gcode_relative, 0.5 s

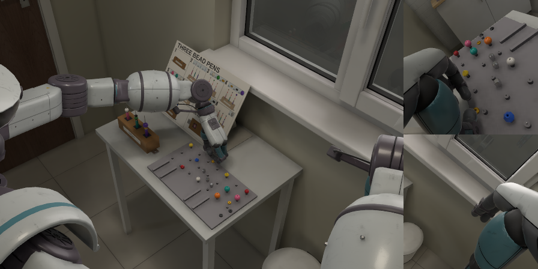R 594 -582 1175, -1 0 -100, 100 0 -1, 119, tips 21 -14 152, 30 130 154, 6 130 155. L 832 4 748, -2 -6 -100, 26 96 -6, 7, tips 24 -39 133, 26 -78 136, 9 -54 92. Base. Camera -16 -640 1823, 57 47 -67, 64 -77 0

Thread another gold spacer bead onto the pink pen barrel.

T2 G91 G1 X-0.2 Y-0.2 Z-17.6 A0.0 B0.0 C0.0 S7.1
